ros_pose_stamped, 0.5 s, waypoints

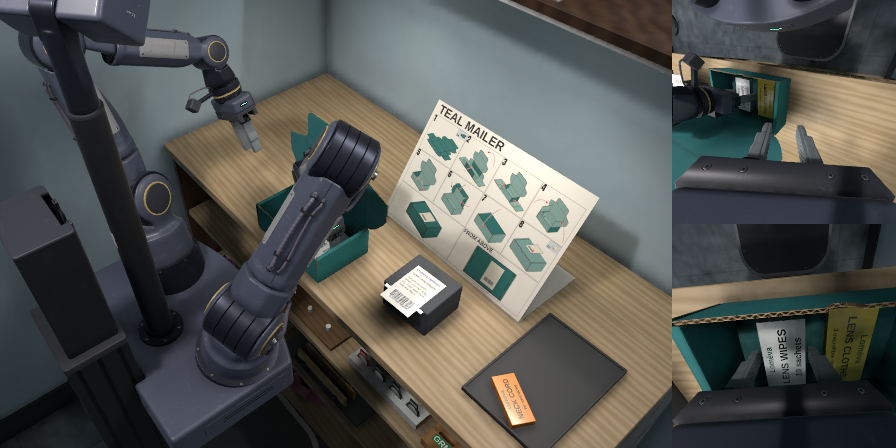R 371 -27 20, 11 0 -99, -1 100 0, 68. L 339 198 184, 11 -40 -91, -2 91 -41, 34. Base. Camera -209 -795 1043, 44 55 -71, 78 -63 -1
right_pose: {position: {x: 0.3706, y: -0.0268, z: 0.0201}, orientation: {x: -0.004, y: 0.999, z: -0.001, w: 0.053}}
right_gripper: {position: 0.0677}
left_pose: {position: {x: 0.3389, y: 0.1976, z: 0.1840}, orientation: {x: -0.020, y: 0.977, z: -0.207, w: 0.053}}
left_gripper: {position: 0.0343}
base: {forward: 0.0000, left: 0.0000, turn_left: 0.000}

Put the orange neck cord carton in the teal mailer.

right_pose: {position: {x: 0.3558, y: -0.0407, z: 0.0958}, orientation: {x: -0.008, y: 0.999, z: -0.001, w: 0.053}}
left_pose: {position: {x: 0.3389, y: 0.1976, z: 0.1840}, orientation: {x: -0.020, y: 0.977, z: -0.206, w: 0.053}}
base: {forward: 0.0001, left: 0.0000, turn_left: 0.000}
